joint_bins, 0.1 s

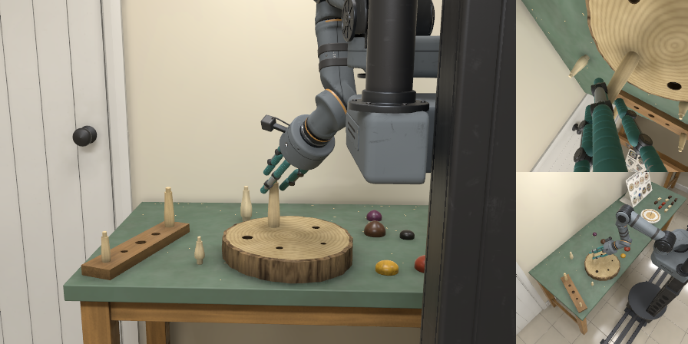R joints -68 57 66 134 4 -81 105, 532 318 974, 63 43 -64, -53 -36 -77, 42. Torso joints 932. Base. Camera -705 279 1274, 97 6 -22, 6 -100 0

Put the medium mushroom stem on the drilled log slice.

128 128 123 131 127 130 128 84 128 128 128 128
